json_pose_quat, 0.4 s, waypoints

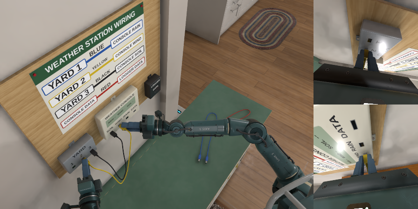R 720 59 440, 81 59 -1, -1 -2 -100, 12. L 719 267 440, 81 -58 -1, 0 0 100, 12. Base. Camera 257 415 1304, 39 -48 -79, -78 -63 -1
{"right": {"position": [0.720, 0.059, 0.440], "rotation": [0.624, -0.636, 0.320, -0.322], "gripper": 0.012}, "left": {"position": [0.719, 0.267, 0.440], "rotation": [0.627, 0.632, 0.323, 0.322], "gripper": 0.012}, "base": [0.000, 0.000, 0.000]}

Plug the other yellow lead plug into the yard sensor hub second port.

{"right": {"position": [0.735, 0.055, 0.439], "rotation": [0.624, -0.634, 0.322, -0.325], "gripper": 0.000}, "left": {"position": [0.733, 0.267, 0.436], "rotation": [0.626, 0.630, 0.325, 0.324], "gripper": 0.000}}
